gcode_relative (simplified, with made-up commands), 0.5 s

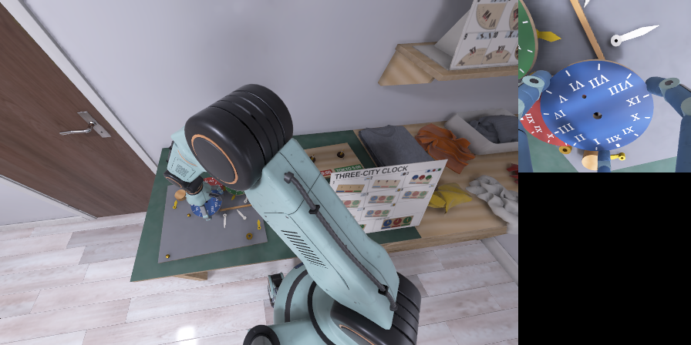R 360 375 71, 5 -4 -100, -61 79 -6, 125, tips 0 -72 147, 51 29 146, -70 39 147. Base. Head -7 56. Camera 40 201 733, 56 -7 -83, -13 -99 0

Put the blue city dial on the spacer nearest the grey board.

G91 G1 X56.1 Y-106.3 Z14.7 A0.9 B-0.2 C-24.9 S109.9
